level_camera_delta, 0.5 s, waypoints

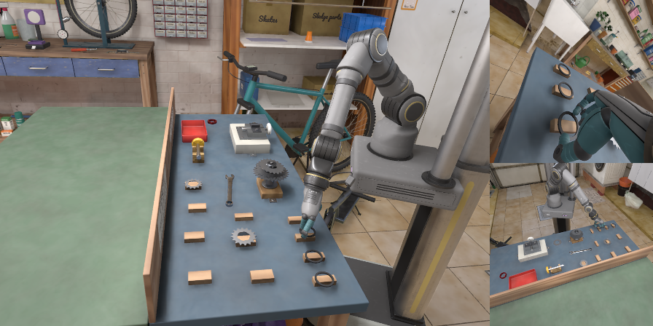R 191 555 653, 0 100 0, -45 0 -89, 22, tips 13 15 91, 13 64 91, 6 36 56. Base. Camera 1377, 3 48 87, 100 -6 0

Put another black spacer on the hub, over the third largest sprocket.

R469428583500517500485t500504499i501495499m500501498 B500500500
